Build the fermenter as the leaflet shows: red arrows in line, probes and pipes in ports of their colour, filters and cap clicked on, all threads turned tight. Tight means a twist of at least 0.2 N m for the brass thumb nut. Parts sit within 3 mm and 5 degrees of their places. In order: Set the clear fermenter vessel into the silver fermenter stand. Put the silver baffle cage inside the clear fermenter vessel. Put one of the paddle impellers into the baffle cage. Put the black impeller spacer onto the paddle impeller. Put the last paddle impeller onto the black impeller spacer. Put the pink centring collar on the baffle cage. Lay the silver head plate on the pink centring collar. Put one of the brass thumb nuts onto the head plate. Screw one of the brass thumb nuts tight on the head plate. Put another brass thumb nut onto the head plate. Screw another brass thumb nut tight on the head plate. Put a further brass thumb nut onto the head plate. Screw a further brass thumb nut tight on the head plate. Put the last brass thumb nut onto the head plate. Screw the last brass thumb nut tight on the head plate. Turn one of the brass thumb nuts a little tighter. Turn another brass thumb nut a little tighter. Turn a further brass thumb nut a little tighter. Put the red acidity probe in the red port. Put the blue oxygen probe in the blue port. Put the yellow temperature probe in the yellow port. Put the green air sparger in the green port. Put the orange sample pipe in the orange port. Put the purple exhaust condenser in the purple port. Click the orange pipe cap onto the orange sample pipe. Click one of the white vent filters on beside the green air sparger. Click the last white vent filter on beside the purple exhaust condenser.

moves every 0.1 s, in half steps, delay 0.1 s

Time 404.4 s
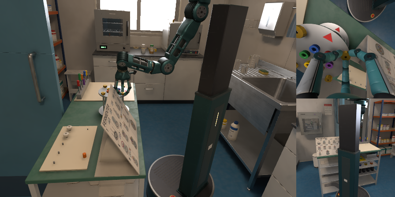C525 R466618524500600500511500401019t500482652i515509652m485509651e530573527

Rt500525486i469481477m529483479
Rt500516492i480488488m519489489
Rt500503499i496498499m503498499
Rt500499500i501500500m499500500
Rt500499500i501501500m499501500
R500500500t500499499i502501499m499501499
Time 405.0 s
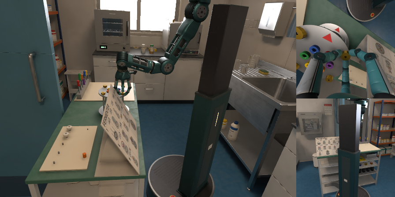C525 R466618524500600500511500401023t500480653i517510653m483510652e530573527

R500500500t500498499m499501499
Rt500496500i505503500m496502500
Rt500496500
hold
Rt500499500
R500500500500486500500
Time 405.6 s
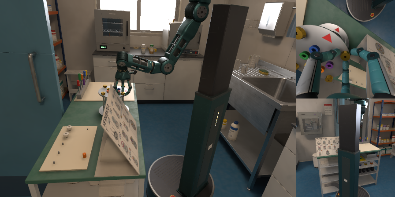C525 R466618524500600500511500401034t500475652i522513653m478512652e530573527

R500500500500452500500
R500500500500420500500
R502500501500406500500
R502500501499404502500
R501500503499402502500
